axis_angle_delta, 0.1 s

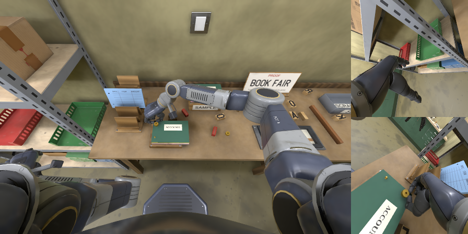R 456 108 53, 0 0 -100, -16 99 0, 0, tips 15 33 107, 19 53 108, 7 44 70, -9 39 63, -22 40 57. L 228 544 84, -7 34 -94, -85 -51 -13, 96, tips 15 12 123, 21 -106 124, 4 -106 125, -13 -107 122, -28 -104 102. Base. Head 0 56. Camera 107 1 627, 56 0 -83, 0 -100 0

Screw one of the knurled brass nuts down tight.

right position: -0.5 0.1 0.0; rotation: -0.02 0.82 0.57 0.3; gripper: 0.9; thumb: 0.5 -0.6 0.0; index: -0.2 0.7 0.1; middle: 0.0 0.0 0.0; ring: 0.0 0.0 0.0; little: 0.0 0.0 0.0
left position: -0.1 0.0 0.0; rotation: 0.39 -0.91 0.11 0.1
base: 0.0 0.0 0.0
